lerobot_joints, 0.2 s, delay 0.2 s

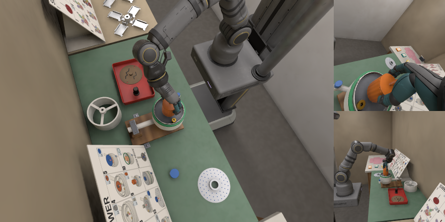R joints 3 23 22 89 30 73 -100, 427 204 182, -2 -1 -100, -32 95 -1, 47, tips 10 10 104, 20 69 105, 5 70 105. Torso joints 501. Base. Camera 575 450 804, -19 -33 -92, -93 37 5
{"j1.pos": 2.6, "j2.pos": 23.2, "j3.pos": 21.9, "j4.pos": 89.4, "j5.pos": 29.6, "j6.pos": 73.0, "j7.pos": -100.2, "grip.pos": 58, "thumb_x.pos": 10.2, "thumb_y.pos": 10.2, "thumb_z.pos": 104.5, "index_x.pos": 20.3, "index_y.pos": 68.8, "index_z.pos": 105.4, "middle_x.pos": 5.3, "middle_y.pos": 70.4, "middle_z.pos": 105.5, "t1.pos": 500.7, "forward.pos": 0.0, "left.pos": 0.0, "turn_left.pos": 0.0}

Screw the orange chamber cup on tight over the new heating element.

{"j1.pos": 0.4, "j2.pos": 3.7, "j3.pos": 19.1, "j4.pos": 113.8, "j5.pos": 36.0, "j6.pos": 39.0, "j7.pos": -62.7, "grip.pos": 40, "thumb_x.pos": 14.3, "thumb_y.pos": 31.2, "thumb_z.pos": 100.5, "index_x.pos": 18.9, "index_y.pos": 57.6, "index_z.pos": 104.3, "middle_x.pos": 4.6, "middle_y.pos": 59.3, "middle_z.pos": 103.1, "t1.pos": 500.5, "forward.pos": 0.1, "left.pos": 0.1, "turn_left.pos": 0.0}
